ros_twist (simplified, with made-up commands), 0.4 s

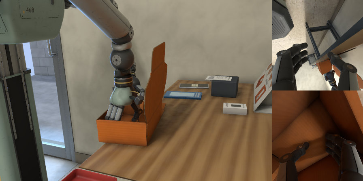R 456 -42 780, 0 -1 -100, -49 -87 1, 46, tips 0 -33 144, 23 30 146, 0 30 146, -23 31 146. L 347 291 743, 36 -67 -65, 91 9 41, 56, tips 0 38 145, 23 -36 146, 0 -36 146, -23 -36 146. Base. Camera 793 -760 1135, -36 89 -28, 93 37 -5

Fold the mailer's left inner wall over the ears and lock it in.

right_twist: {linear: {x: 0.000, y: 0.000, z: 0.000}, angular: {x: 0.00, y: 0.00, z: 0.00}}
right_gripper: {position: 0.050}
right_thumb: {thumb_x: 0.000, thumb_y: 0.000, thumb_z: 0.000}
right_index: {index_x: 0.000, index_y: 0.000, index_z: 0.000}
right_middle: {middle_x: 0.000, middle_y: 0.000, middle_z: 0.000}
right_ring: {ring_x: 0.000, ring_y: 0.000, ring_z: 0.000}
left_twist: {linear: {x: 0.009, y: -0.091, z: -0.010}, angular: {x: 0.00, y: -0.02, z: -0.01}}
left_gripper: {position: 0.057}
left_thumb: {thumb_x: 0.000, thumb_y: 0.000, thumb_z: 0.000}
left_index: {index_x: 0.000, index_y: 0.000, index_z: 0.000}
left_middle: {middle_x: 0.000, middle_y: 0.000, middle_z: 0.000}
left_ring: {ring_x: 0.000, ring_y: 0.000, ring_z: 0.000}
cmd_vel: {linear: {x: 0.000, y: 0.000}, angular: {z: 0.000}}
